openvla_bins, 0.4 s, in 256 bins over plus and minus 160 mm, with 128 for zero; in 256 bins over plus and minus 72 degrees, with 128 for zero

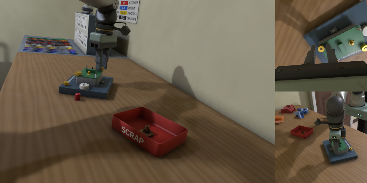R -135 -94 797, -14 94 32, -42 24 -88, 27. Camera 256, 14 -94 -32

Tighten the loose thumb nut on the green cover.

128 128 128 136 73 110 62
